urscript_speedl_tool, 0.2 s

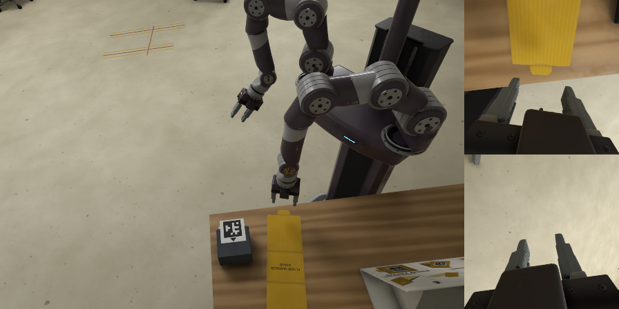R -47 858 970, -57 82 -9, -82 -57 -2, 43. L 115 977 611, -1 100 0, -97 -1 23, 68. Base. Camera 1075, -6 75 66, 100 9 0

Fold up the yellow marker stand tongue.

speedl(in_tool([0.098, -0.041, 0.025, -0.16, 0.47, -0.51]), a=5) # right
rq_move(139) # right
speedl(in_tool([-0.017, 0.000, 0.104, 0.04, 0.00, -0.39]), a=5) # left
rq_move(71) # left
set_base([0.000, 0.000, 0.00])
